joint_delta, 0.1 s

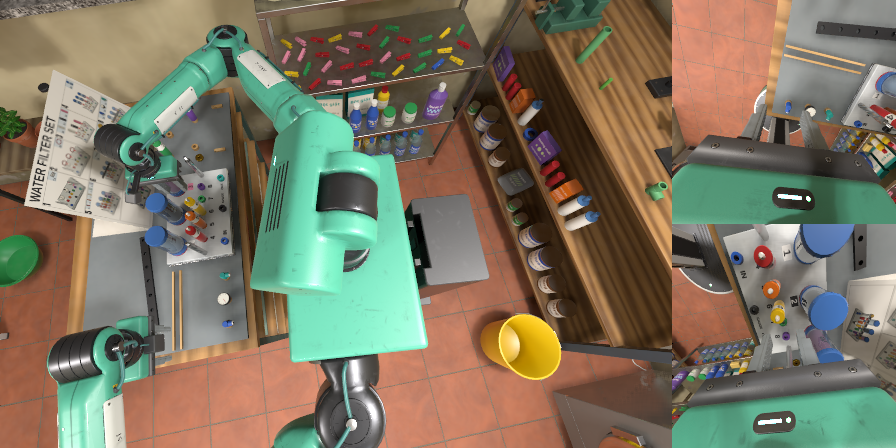R joints 78 60 -71 121 -91 100 146, 487 -282 1095, -1 0 -100, 100 6 -1, 36. L joints 93 38 -83 121 -84 96 89, 465 119 1130, 0 0 -100, 11 -99 0, 50. Torso joints 718. Base. Camera 73 113 1836, -2 -31 -95, -99 10 -1

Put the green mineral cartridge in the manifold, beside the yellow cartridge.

R531528494448517508434506 L502500501499502501500500 T498 B500500500
